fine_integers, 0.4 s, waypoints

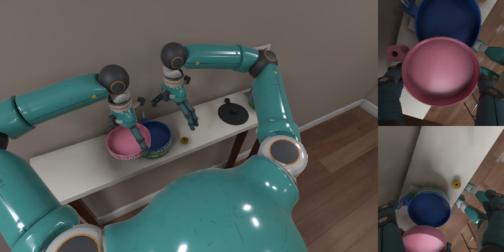R 433 -106 120, 1 0 -100, -88 -48 0, 126, tips 0 -88 137, 12 88 138, -12 87 139. L 410 64 104, -1 0 -100, -92 -39 1, 126, tips 0 76 145, 12 -74 146, -12 -75 145. Base. Camera -36 116 651, 56 -35 -75, -47 -88 6
43312,-10581,11973,-27051,15954,-104,12610,0,-8806,13688,1152,8751,13831,-1151,8693,13858,41008,6401,10415,26127,-17319,-127,12610,0,7648,14454,1152,-7432,14561,-1151,-7472,14538,0,0,0

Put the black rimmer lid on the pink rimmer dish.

43332,-22371,9858,-26210,17292,-102,12610,0,-8783,13700,1151,8710,13826,-1151,8778,13781,40168,-1114,12869,27075,-15727,-79,11905,0,4675,15240,1152,-5178,15184,-1152,-5166,15191,3,2,0
